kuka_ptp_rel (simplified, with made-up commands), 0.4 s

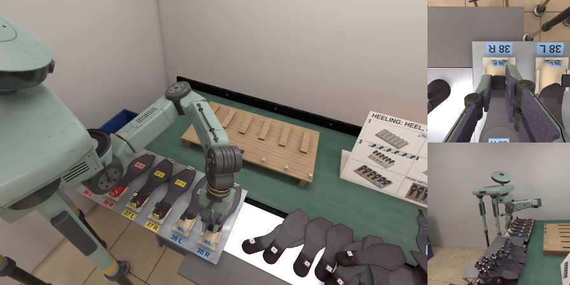R joints -9 101 74 126 -117 -86 -137, 376 -327 132, -23 -8 -97, -30 95 0, 16. Torso joints 598. Base. Camera 143 -523 783, 54 47 -70, 68 -73 3

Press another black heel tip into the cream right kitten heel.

PTP_REL {A1 -0.04, A2 -0.77, A3 1.29, A4 0.61, A5 1.35, A6 0.71, A7 -0.05}
GRIP(8.3)
